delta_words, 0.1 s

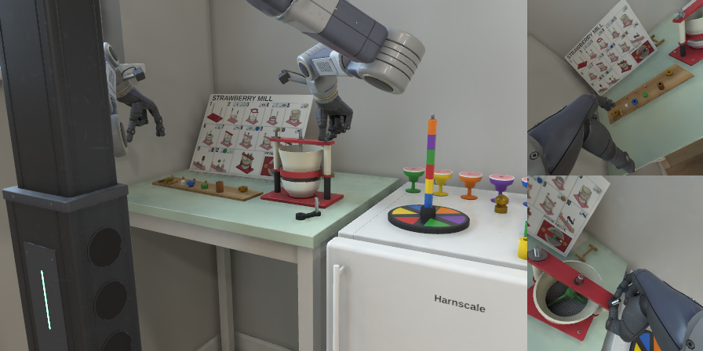R 163 205 1239, -3 100 2, 55 0 84, 9, tips 16 30 107, 18 62 109, 6 44 65, -10 42 57, -22 42 52. L -335 184 1330, 0 100 0, -53 0 -85, 96, tips 15 12 123, 23 -106 124, 6 -106 125, -11 -40 76, -21 -39 79. Base. Camera 1218, -1 23 97, 100 3 0

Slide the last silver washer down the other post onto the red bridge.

R left 1 down 1 tipaway 0 close 9t500503498i501493497m500500500r500500500l500500500 L right 0t500500500i499500500m500500500r501500493l499500484 B500500500
